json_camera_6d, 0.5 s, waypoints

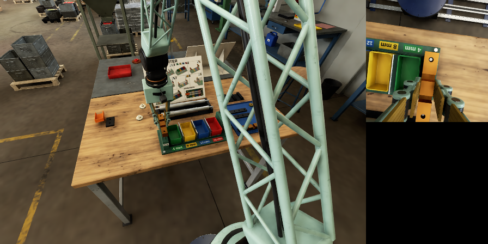R -107 4 829, 0 71 71, -97 19 -18, 27. Base. Head -15 45. Camera 738, 0 -71 -71
{"arm": {"position": [-0.107, 0.004, 0.829], "rotation": [0.260, 0.681, -0.685, -0.966, 0.186, -0.183], "gripper": 0.027}, "base": [0.000, 0.000, 0.000], "head": [-0.260, 0.785]}

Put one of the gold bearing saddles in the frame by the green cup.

{"arm": {"position": [-0.107, 0.011, 0.836], "rotation": [0.260, 0.681, -0.685, -0.966, 0.186, -0.183], "gripper": 0.018}, "base": [0.000, 0.000, 0.000], "head": [-0.262, 0.785]}
